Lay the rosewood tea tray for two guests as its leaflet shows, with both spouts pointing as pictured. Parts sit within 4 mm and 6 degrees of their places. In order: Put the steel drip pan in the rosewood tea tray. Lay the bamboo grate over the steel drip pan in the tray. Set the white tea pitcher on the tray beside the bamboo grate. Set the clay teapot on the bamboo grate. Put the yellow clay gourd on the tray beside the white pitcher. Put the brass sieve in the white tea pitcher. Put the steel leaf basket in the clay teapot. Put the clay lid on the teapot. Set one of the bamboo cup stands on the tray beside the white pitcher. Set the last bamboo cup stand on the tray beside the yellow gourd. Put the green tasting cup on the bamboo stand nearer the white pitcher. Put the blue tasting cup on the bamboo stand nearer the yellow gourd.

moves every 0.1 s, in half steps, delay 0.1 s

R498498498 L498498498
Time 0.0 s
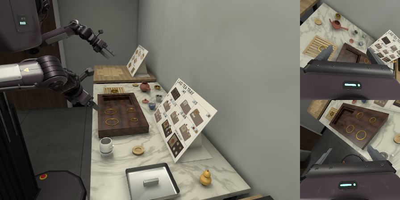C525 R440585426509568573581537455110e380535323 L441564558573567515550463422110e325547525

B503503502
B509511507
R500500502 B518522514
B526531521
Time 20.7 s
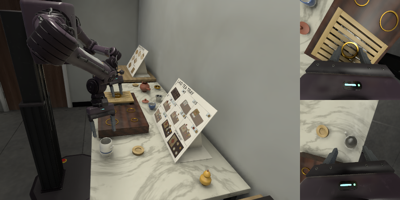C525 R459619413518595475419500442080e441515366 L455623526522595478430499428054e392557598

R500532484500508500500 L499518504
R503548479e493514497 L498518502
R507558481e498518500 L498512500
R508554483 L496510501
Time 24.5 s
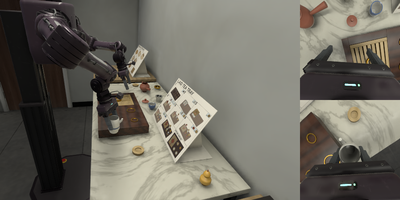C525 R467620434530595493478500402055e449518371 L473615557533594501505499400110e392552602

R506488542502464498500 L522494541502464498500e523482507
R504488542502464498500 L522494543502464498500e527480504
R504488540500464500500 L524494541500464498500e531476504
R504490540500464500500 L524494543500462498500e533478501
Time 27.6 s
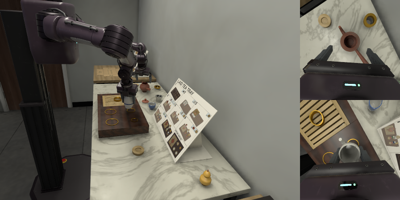C525 R478616490506595530598500479055e475517401 L498619600513593535594500465110e419538597

L498498498
hold
R505506503 L499508504
R514516512 L502522512500498500500
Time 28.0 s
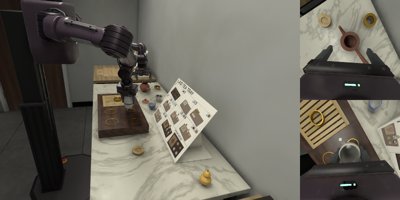C525 R479616490506595530598500479055e475517402 L498620600513593535594500465110e419538597

R516522514 L507542519
R512522510 L507560523
R505520503 L505564523
R498516500 L505554520500500498500
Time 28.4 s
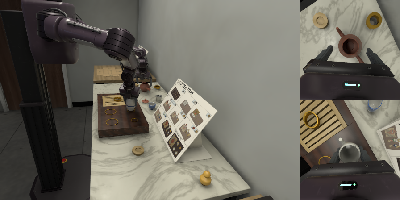C525 R482622493506595530598500479055e476520405 L500634606512593535594501466110e421542594

R498510498 L502538516500500498460
L501522508500500498460
L499510504502500500460
hold
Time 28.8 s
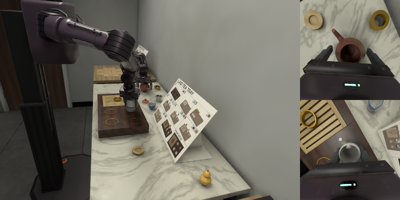C525 R482623492506595530598500479055e476521405 L501639608513593535594500466110e422544591

hold
L498496498500500500460
L498496498500500500460
L498496498500500498490
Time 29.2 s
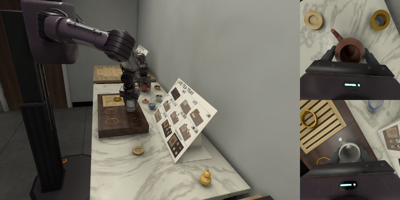C525 R482623492506595530598500479055e476521405 L501639608512593535594500466087e422544591

L498496498500500498490
L498496498500500500490
hold
hold
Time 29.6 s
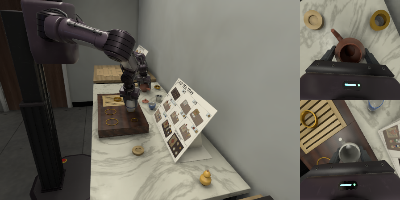C525 R482623492506595530598500479055e476521405 L501639608513593535594500466087e422544592

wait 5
L497494496
hold
L498496498
hold
R498500498500502500516
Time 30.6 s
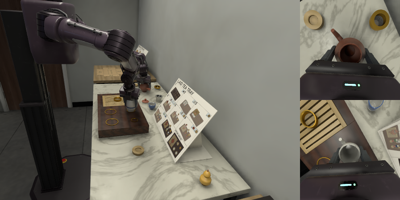C525 R482623492506595530598500479055e476521405 L501638607513593535594500466087e422544592

hold
hold
hold
hold
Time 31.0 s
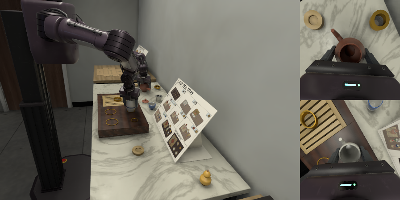C525 R482623492507595530598500478071e476521405 L501638607513593535594500466087e422544592

hold
R498494498 L496492499
R497478494500498500500 L495478495500504500500
R496458488 L494462489500508500500
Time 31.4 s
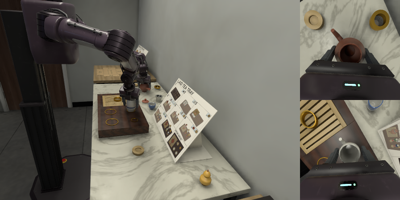C525 R481620492506595530598500479071e476520405 L500636607513593535593500464087e421543593

R497440476502504500500 L485448468500518500500
R496432460502512500500 L474446445500528500500
R504450431502520500500 L467452436500534500500
R516476411504528499500e448484416 L464462434500536500500
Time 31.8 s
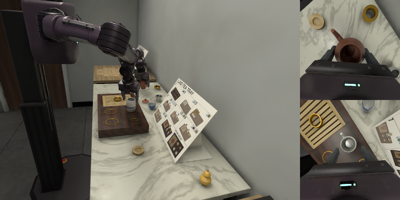C525 R482609483509595531596500471071e471514392 L496626597520593532585500447087e414540600

R529496407506532497500e441490424 L465470436500536500500
R540506414504534497500e445502437 L467474440498536500500
R549510420504534497500e451504452 L466476444498538502500
R552510428504534497500 L464478446500538500500
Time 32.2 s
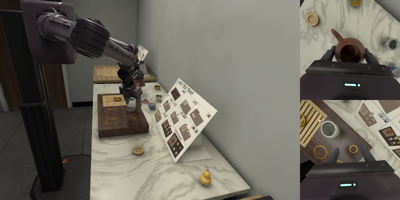C525 R491609463519593531585500447071e457513377 L489620584528593525566500425087e407537605

R555508432504534497500 L464480448500536500500
R559506433503534495500 L463480451500536500500
R563502431501534496500 L463480451500536500500
R565498428501534496500 L461482451500536500500
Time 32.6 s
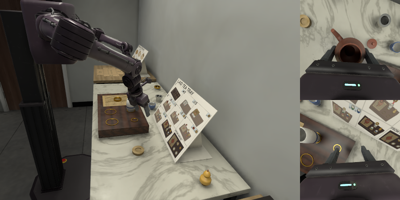C525 R506611446530592526565500424071e450514371 L480616571534593515539500408087e401535608

R564496426503532495500 L461484453500536500500
R558492427503528495500 L459484453498536500500
R544490441502520498500 L457484452498536500500
R528490458500512498500 L455484452500538500500
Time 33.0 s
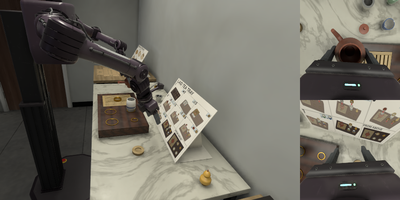C525 R518610432536591522550501414071e446514368 L471613560537593504512500401087e395533611

R513492478500506498500 L453484452500538500500
R501496494 L451484450500536500500e485486508
L448486449500536500500
L444488447500536500500
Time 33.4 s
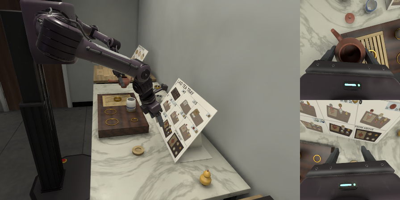C525 R519609430537591521549500413071e445513368 L461610550537593495486501401087e391530612

L439490442498536500500
L441494442498534500500
L456504448500526500500
L474510457500518500500
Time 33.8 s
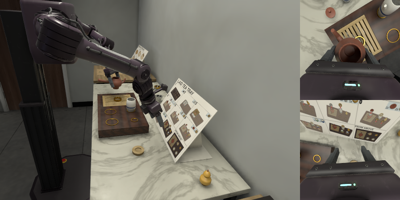C525 R519609430537591521549500413071e445513368 L450609537535593486462500407087e390531612

L488508475500510500500
hold
hold
hold
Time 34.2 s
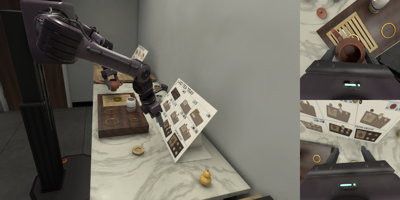C525 R519609430537591521549500413071e445513368 L449611534534593485458500409087e391533612

hold
hold
L498500502
R498498502 L499500504
L497500505
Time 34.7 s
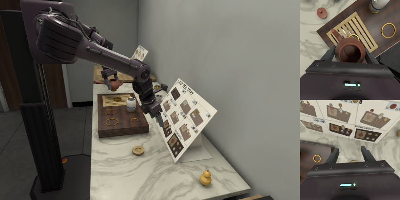C525 R519609430537591521549500413071e445513368 L449611534534593485458500409087e391533612

hold
hold
hold
L510512486
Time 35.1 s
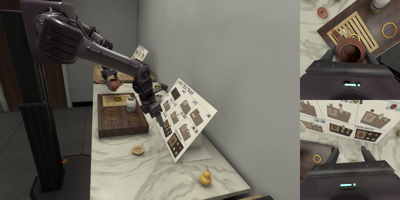C525 R519609430537591521549500413071e445513368 L449611535534593485458500409087e390533612

L524526472
L531532465
L531532463
L519528475
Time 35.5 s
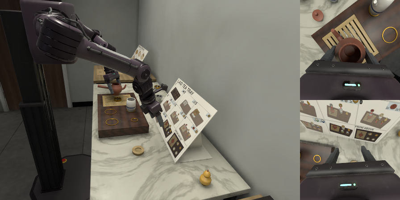C525 R519609430537591521549500413071e445513368 L456619527534593485458500409087e400540607

L507524491500500500500
L500518500
L496516503
L496514503
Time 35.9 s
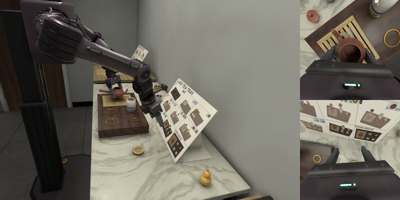C525 R519609430537591521549500413071e445513368 L457623526534593485458500409087e401543605

L498512500
L498506500
hold
hold
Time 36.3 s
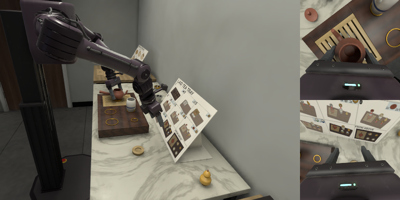C525 R519609430537591521549500413071e445513368 L457625526534593485458500409087e400543605

L496502501500500500515
hold
hold
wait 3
L496488503
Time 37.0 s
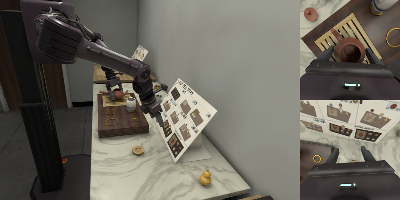C525 R519609430537591521549500413071e445513368 L456625526534593485458500409102e400543605

L493468505
L489446510e507472509
L488426514500498500500
L500426530500496500500
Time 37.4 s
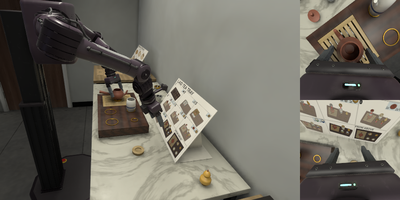C525 R519609430537591521549500413071e445513368 L455616528534593485459500409102e401538607

L522442555500494500500
L543466573500492498500
L556488579498490498500
L560502580498490498500
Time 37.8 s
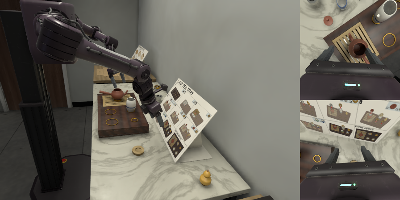C525 R519609430537591521549500413071e445513368 L462606540535593486463500407102e395531612

L564508580500490498500
L561512576500490498500
L561512576499490496500
L561512576499488496500
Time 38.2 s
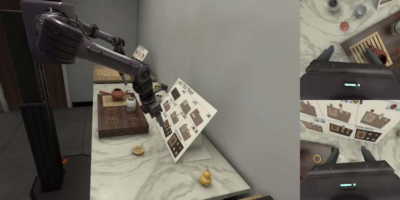C525 R519609430537591521549500413071e445513368 L478608560538592488472500404102e393529612

L561512576500488498500
L562508578500490498500
L562504578499490496500
L558500579502490498500
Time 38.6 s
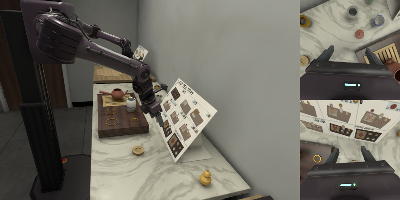C525 R519609430537591521549500413071e445513368 L490611575540591491479499402102e397530611

L555496575502492498500
L547494564500494498500
L533492550500496498500
L519492532
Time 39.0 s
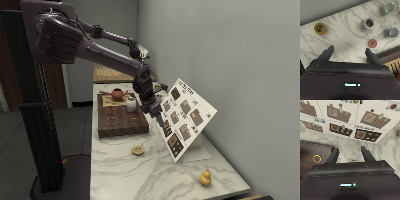C525 R519609430537591521549500413071e445513368 L502610591541591493484499401102e402530609

hold
L498498502500498500500
hold
L498498498
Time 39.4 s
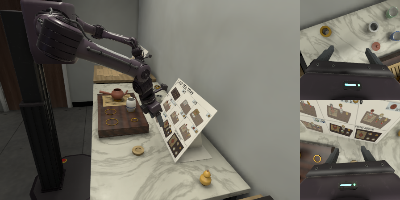C525 R519609430537591521549500413071e445513368 L504609594541591493485499401102e403530609

R498498500
hold
Re504506501 L498498500e506502501
Re502514502 Le504508501
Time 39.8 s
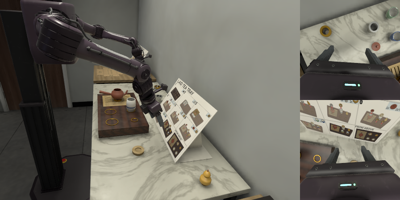C525 R519609430537591521549500413071e445514368 L504609593541591493485500401102e403530609

R498496500e500520500 Le502516502
Re498522500 L498496500e504518501
Re498528498 Le504522499
R498496500e498528498 Le504522499
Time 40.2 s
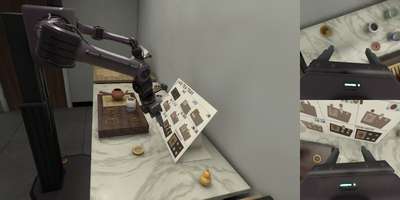C525 R519609430537591521549500413071e443519367 L504609594541591493486500401102e402534610

Re498528500 Le504524501
Re498534498 Le504528501
Re498538498 Le504528501
Re500538500 Le504530501
